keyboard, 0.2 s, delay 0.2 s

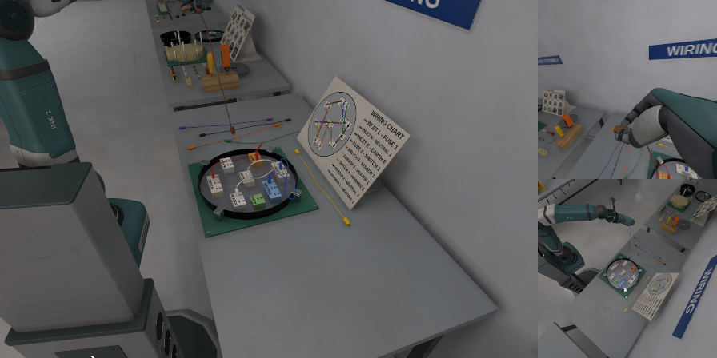R -206 225 1036, -25 67 70, 93 -2 36, 1, tips 15 35 125, 16 58 126, 7 44 64. Base. Camera 766, 0 65 76, 100 0 0

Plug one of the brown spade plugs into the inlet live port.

> x1 B -58 0 0.0
